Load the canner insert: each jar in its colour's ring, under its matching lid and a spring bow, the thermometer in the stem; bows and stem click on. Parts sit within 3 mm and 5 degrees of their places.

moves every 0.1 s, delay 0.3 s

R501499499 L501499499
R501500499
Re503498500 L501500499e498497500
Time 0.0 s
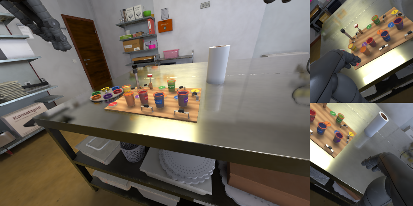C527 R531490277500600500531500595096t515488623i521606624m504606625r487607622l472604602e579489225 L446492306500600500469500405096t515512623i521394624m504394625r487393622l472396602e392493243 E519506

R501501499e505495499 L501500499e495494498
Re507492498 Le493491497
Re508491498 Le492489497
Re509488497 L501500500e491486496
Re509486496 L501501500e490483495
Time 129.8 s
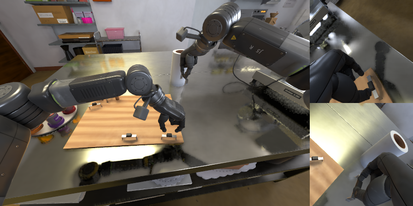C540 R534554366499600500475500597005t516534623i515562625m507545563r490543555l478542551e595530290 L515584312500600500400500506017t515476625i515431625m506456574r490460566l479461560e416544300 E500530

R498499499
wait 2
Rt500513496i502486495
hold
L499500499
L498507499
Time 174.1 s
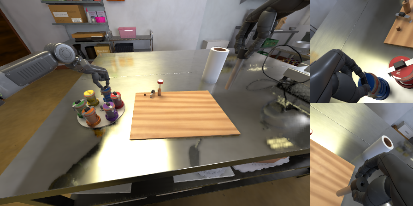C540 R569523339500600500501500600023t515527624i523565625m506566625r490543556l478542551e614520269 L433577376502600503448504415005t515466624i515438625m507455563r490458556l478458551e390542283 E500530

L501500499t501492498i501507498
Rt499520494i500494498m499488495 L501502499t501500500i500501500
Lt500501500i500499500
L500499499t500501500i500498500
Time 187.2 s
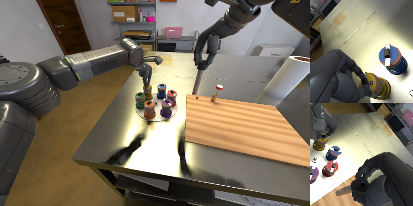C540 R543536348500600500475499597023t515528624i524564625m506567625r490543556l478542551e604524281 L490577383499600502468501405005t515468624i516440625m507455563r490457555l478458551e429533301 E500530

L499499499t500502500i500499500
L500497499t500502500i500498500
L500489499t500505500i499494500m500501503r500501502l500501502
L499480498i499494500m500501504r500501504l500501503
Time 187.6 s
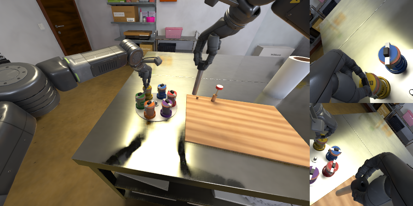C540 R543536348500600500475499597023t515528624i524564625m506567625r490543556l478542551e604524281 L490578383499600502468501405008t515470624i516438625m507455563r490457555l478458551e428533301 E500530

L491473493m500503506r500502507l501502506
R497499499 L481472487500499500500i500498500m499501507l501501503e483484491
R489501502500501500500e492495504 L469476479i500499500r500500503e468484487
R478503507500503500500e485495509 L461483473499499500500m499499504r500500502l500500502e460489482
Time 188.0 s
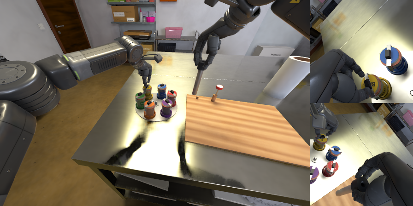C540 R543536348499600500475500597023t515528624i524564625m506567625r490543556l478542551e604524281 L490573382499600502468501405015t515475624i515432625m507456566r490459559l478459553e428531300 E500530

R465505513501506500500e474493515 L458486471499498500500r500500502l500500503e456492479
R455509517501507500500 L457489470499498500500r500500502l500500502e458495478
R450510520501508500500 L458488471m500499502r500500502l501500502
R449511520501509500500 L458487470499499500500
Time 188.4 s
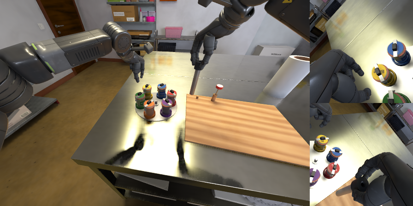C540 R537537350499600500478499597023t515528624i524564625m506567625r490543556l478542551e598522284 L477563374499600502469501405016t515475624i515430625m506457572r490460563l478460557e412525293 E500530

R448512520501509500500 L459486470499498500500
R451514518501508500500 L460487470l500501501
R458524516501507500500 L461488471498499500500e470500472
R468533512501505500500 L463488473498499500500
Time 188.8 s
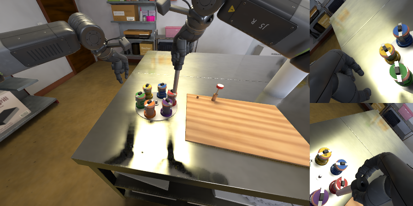C540 R518541359500600501489499599023t515528624i524564625m506567625r490543556l478542551e580519292 L460558362499600501471501404017t515475624i515430625m506457574r490460566l479460559e396524282 E500530

R483532506501503500500t500519494 L473490479499499500500
R495526502 L482493485
R501514500 L492496492
hold
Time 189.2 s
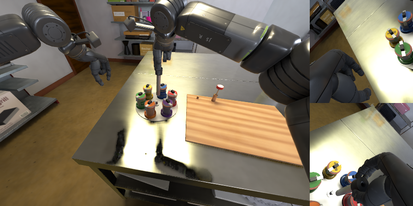C540 R502552366500600501498499600023t515528624i524564625m506567625r490543556l478542551e567524298 L445555351500600500473500404017t515475624i515430625m506457574r490460566l478461560e385525271 E500530

hold
hold
hold
hold
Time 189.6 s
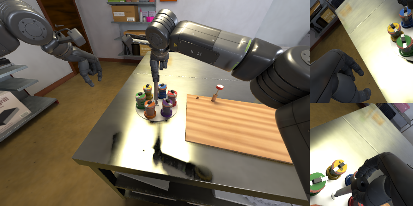C540 R501558366500600502498498600023t515528624i524564625m506567625r490543556l478542551e568525298 L441554349500600500473500404017t515475624i515430625m506457574r490460566l478461560e383526269 E500530

R503498499 L502499499
hold
L502499499
hold
hold
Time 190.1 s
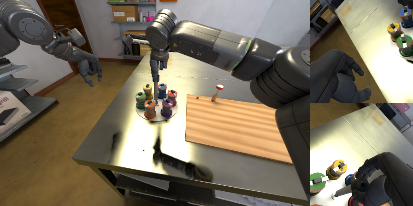C540 R501558366500600502498498600023t515528624i524564625m506567625r490543556l478542551e568525298 L441554349500600499473499404017t515475624i515430625m506457574r490460566l478461560e383526269 E500530

R502501498 L501498499
R503504498499500501500
R504507498
R502509499
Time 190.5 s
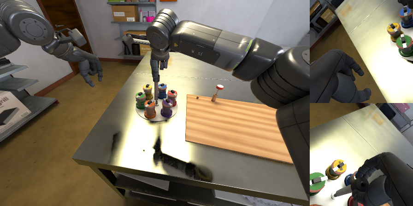C540 R502558366500600502498498600023t515528624i524564625m506567625r490543556l478542551e568525298 L441554349500600499473499404017t515475624i515430625m506457574r490460566l478461560e383526270 E500530

R501510499
R501509499
hold
hold
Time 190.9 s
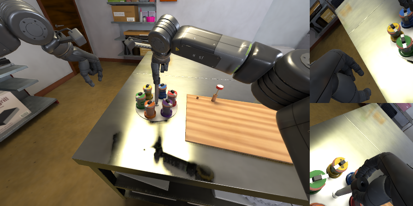C540 R502562366499600501498499600023t515528624i524564625m506567625r490543556l478542551e570527298 L441554349500600499473499404017t515475624i515430625m506457574r490460566l478461560e383526270 E500530

R501499498
hold
hold
hold
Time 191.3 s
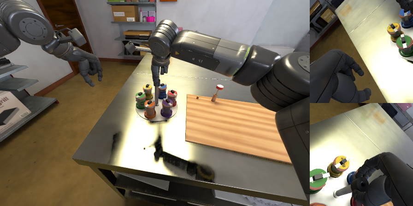C540 R502564366499600501498499600023t515528624i524564625m506567625r490543556l478542551e570528299 L441554349500600499473499404017t515475624i515430625m506457574r490460566l478461560e383526270 E500530

R501502499t500523493i498492498m500485494
R501506499t502534485i498486495m499479490
R501508499t502536484i498485495m499478490
R501508499t503537483i498485494m499477489
R501511499i497485495
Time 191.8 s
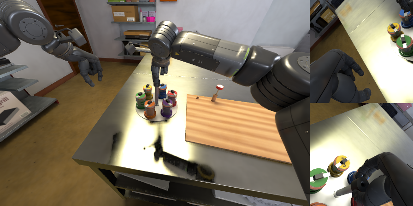C540 R502565366499600501498499600022t515528624i523564625m506567625r490543556l478542551e570529299 L441554349500600499473499404017t515475624i515430625m506457574r490460566l478461560e383526270 E500530

R502513499
R502513500
Rt505536484i498484494m502478491
hold
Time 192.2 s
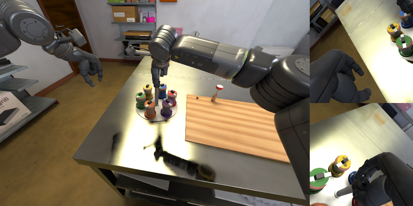C540 R502566366499600502498498600021t514530623i523563625m503567625r490543556l478542551e571530300 L441554349500600500473500404017t515475624i515430625m506457574r490460566l478461560e383526271 E500530

hold
R502512499
R502509499t503534486i498486496m499480493
R502505499t503531487i498488496m499482493
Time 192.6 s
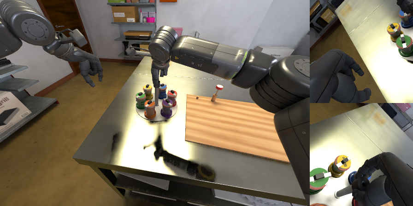C540 R502566367499600502498498600021t516529624i524563624m507567625r490543556l478542551e571530300 L441554350500600499473499404017t515475624i515430625m506457574r490460566l478461560e383526271 E500530

R501501499t502529488i498489496
R501497499t502528490m499483494
R502495498t502527490i498490497
R502495498m500484494
Rt502527490i498491497
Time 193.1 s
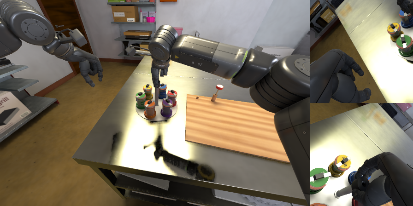C540 R502566366499600501498499600021t516528624i524562624m506567625r490543556l478542551e570529299 L441554349500600499473499404017t515475624i515430625m506457574r490460566l478461560e383526270 E500530

hold
Rt502526491m500485494
R501497498t501520494i498493498m500488496
R501499498t500507499i499497500m500496499
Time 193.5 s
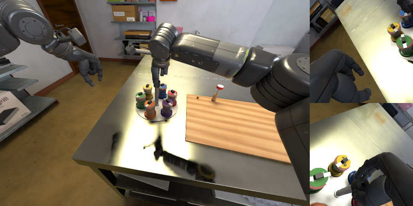C540 R502565365499600501498499600022t516528624i524563625m506567626r490543556l478542551e571529298 L441553349500600499473499404017t515475624i515430625m506457574r490460566l478461560e383526269 E500530

R501501498t500499500i500501500m499500500
Rm500501500
R501500499t500498499i500501499m500501499
Rt500498500i500502500m500502500
R501497499t500494500i500506500m500505499r500499501l500499501
R501489499t499493500i500510500m500506499r500497503l500498504
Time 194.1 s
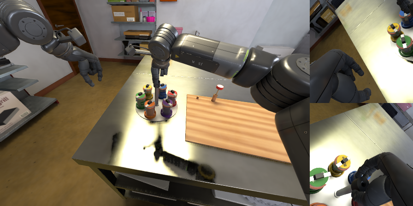C540 R502566366499600501498499600026t516526624i524565625m506569626r490543556l478542551e571529299 L441553349500600500473499404017t515475624i515430625m506457574r490460566l478461560e383526270 E500530

R502479499t499495500i500507500m500504499r500498506l500499503
R509473499500502500500i500503500m500501500r500499504l501499505
R519473500500504500500r500500503 L501499499
R534485502500508500500r500500502l501499504
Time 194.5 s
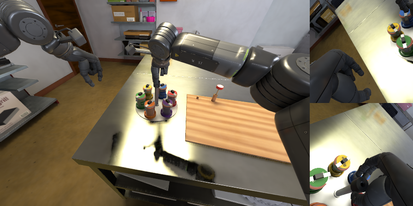C540 R502563366499600501498499600038t516520624i524573625m506574625r490540558l478540554e570527298 L441554349500600499473499404017t515475624i515430625m506457574r490460566l478461560e383526269 E500530

R547499504500511500500r500500502l500500502
R555507505500513500500r500500502l500500502
R555507505500513500500r500500502
R555507505500513500500r500500502
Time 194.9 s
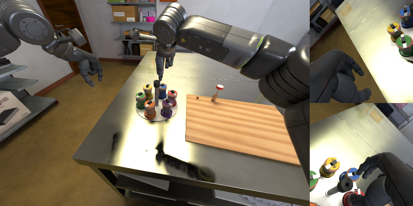C540 R512555367499600501506499600040t515519624i524574625m506575625r490540563l479539558e576525296 L441554349500600499473499404017t515475624i515430625m506457574r490460566l478461560e384526270 E500530

R554507504500512500500
R554507504500512500500
R554507504499513499500
R555508505499513499500
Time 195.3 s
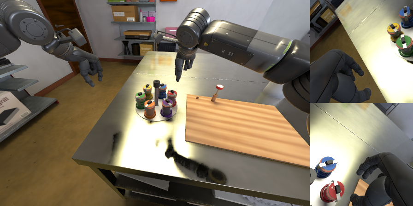C540 R534559369499600501524499597040t515519624i524574625m506575625r490540565l479539560e589527292 L441554349500600499473499404017t515475624i515430625m506457574r490460566l478461560e383526270 E500530

R554508505500513500500
R554507505500513500500
R554507504500513500500
R553507504500512500500
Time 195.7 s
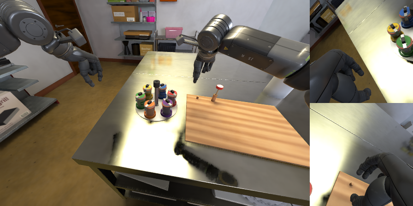C540 R555562371500600500541500591040t515519624i524574625m506575625r490540566l479539560e598530288 L441554349500600499473499404017t515475624i515430625m506457574r490460566l478461560e383526270 E500530

R549506504500511500500
R539504503500509499500
R527503502500507499500
R514501500
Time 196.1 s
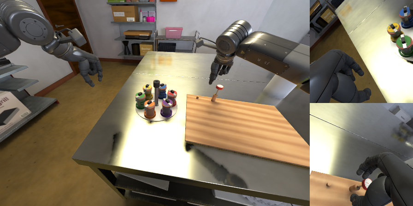C540 R577565373499600500556500583040t515519624i524574625m506575625r490540566l479539560e604533285 L441554349500600499473499404017t515475624i515430625m506457574r490460566l478461560e383526270 E500530

hold
R500499499
hold
hold
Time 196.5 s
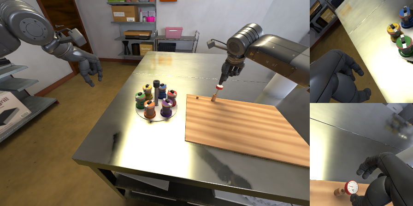C540 R587567374500600500563500578040t515519624i524574625m506575625r490540566l479539560e606533284 L441554349500600499473499404017t515475624i515430625m506457574r490460566l478461560e383526270 E500530

hold
hold
R499499499
hold
R499499499
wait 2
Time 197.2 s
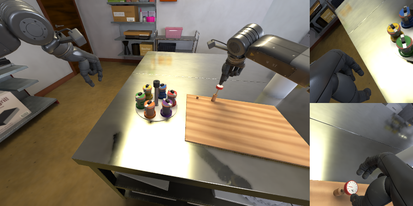C540 R587567374500600500563500578040t515519624i524574625m506575625r490540566l479539560e605533284 L441554349500600499473499404017t515475624i515430625m506457574r490460566l478461560e383526270 E500530

hold
R500508499
R500516499
R500521498
R500518499
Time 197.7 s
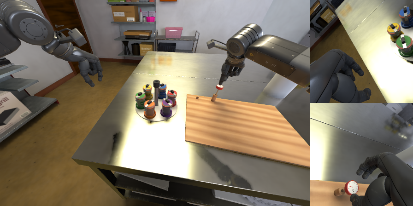C540 R586568374500600500563500578040t515519624i524574625m506575625r490540566l479539560e606534284 L441554349500600499473499404017t515475624i515430625m506457574r490460566l478461560e383526270 E500530

R500511499
hold
hold
hold
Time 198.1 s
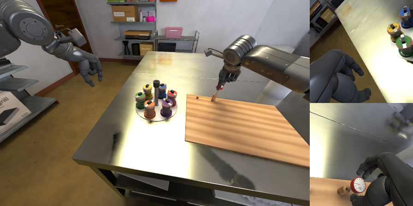C540 R586576374500600500563500578040t515519624i524574625m506575625r490540566l479539560e607537284 L441554349500600499473499404017t515475624i515430625m506457574r490460566l478461560e383526270 E500530

hold
Rt500505500i500496500m500495500
Rt500511500i500490500m500489500
Rt500511500i500489500m500488500
Rt500504500i500495501m500499500
Rt500505498i499502499m500500498l500500499
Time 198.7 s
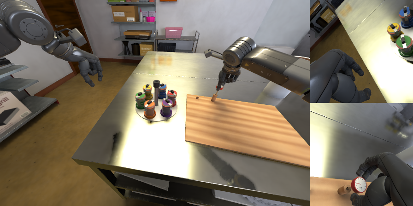C540 R586575374500600500563500578031t515524624i524570625m506570625r490540566l479539560e607537284 L441554349500600499473499404017t515475624i515430625m506457574r490460566l478461560e383526270 E500530

Rt501511497i499500499m500497498r500500497l500500497
Rt501508498m500496498l501500497
Rt501508498i499495499m500493498r500500497
R500494499r500500497l501501498
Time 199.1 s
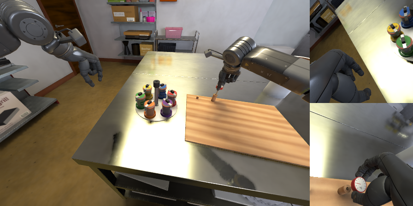C540 R586575374500600500563500578028t515526624i524569625m506569625r490540565l478539558e607537284 L441554349500600499473499404017t515475624i515430625m506457574r490460566l478461560e383526270 E500530

R500485499t500508498l501500498
R499477499t500509498r500500497l500500498
R499473498r500500497l500500498
R499470499
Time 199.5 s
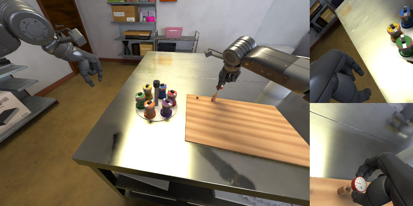C540 R587573374500600500563500578027t516526624i524568625m506568625r490540561l479540555e606536284 L441554349500600499473499404017t515475624i515430625m506457574r490460566l478461560e383526270 E500530

R499463499r500501498l500501498
R494457498500498500500
R485452497500496500500
R474456496501492500500r499501499l500501499
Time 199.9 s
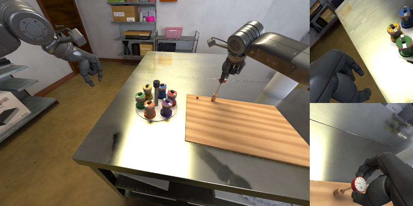C540 R586561374500600500563500578027t515526624i524568625m506568625r490540558l479540553e604531284 L441554349500600499473499404017t515475624i515430625m506457574r490460566l478461560e383526270 E500530

R463464495501489500500e482480503
R454476494500487500500
R449485494500485500500r500501499
R447491494500484500500
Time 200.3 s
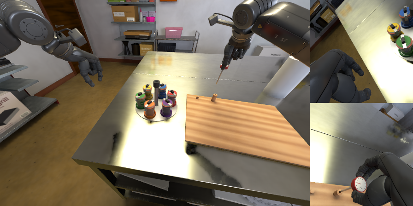C540 R577544373500600501555499584027t515526624i524568625m506568625r490541557l478541552e598523285 L441554349500600499473499404017t515475624i515430625m506457574r490460566l478461560e383526270 E500530

R447494494500484500500
R447495493500484500500
R447495493500484501500
R447495493500484501500
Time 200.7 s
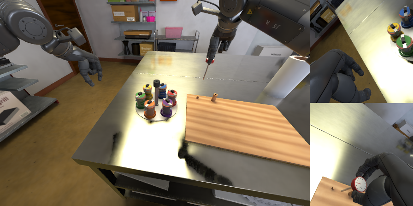C540 R555540371500600501536499593027t515526624i524568625m506568625r490542556l478542551e591519288 L441553349500600499473499404017t515475624i515430625m506457574r490460566l478461560e383526270 E500530

R446495493500484500500
R447495493500484500500
R447495493500484501500
R449495494501484501500
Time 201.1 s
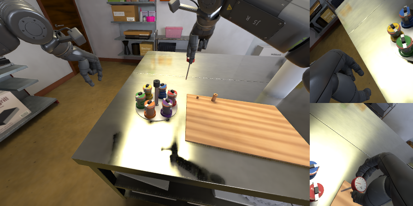C540 R533538369500600501514499599027t515526624i524568625m506568625r490542556l478542551e582518291 L441553349500600499473499404017t515475624i515430625m506457574r490460566l478461560e383526270 E500530

R450495494501484500500
R457496494500487500500
R468496495500490501500
R481497496500494501500
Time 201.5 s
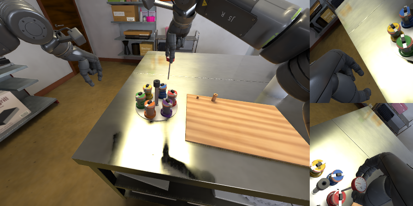C540 R512537367500600501491499600027t515526624i524568625m506568625r490542556l478542551e570517294 L441553349500600499473499404017t515475624i515430625m506457574r490460566l478461560e383526269 E500530

hold
hold
R502499499t499509498m500495499r500501499
hold
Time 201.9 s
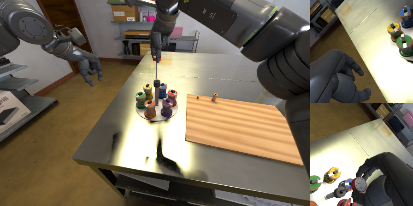C540 R502536366500600500481500598027t515526624i524568625m506568625r490542556l478542551e565517295 L441553349500600499473499404017t515475624i515430625m506457574r490460566l478461560e384526270 E500530

hold
hold
hold
R502499499
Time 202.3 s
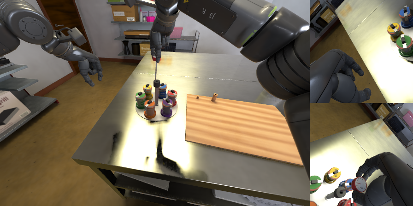C540 R502536366499600501481499598027t514526624i524568625m506568626r490543556l478542551e565517295 L441553349500600499473499404017t515475624i515430625m506457574r490460566l478461560e383526270 E500530

hold
Rt501510498m500494498
hold
Rt501511498m500493498
hold
R501499498502500499500i500495499
R501499498504500497500t501512497
R501499498504500497500
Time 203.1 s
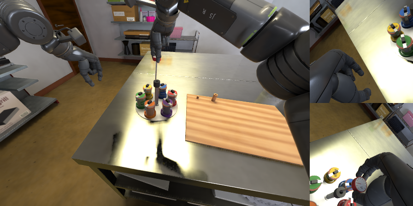C540 R502536366499600501481499598027t514526624i524568625m506568626r490543556l478542551e565517295 L441553349500600499473499404017t515475624i515430625m506457574r490460566l478461560e383526270 E500530

R500498498504500497500
hold
hold
hold
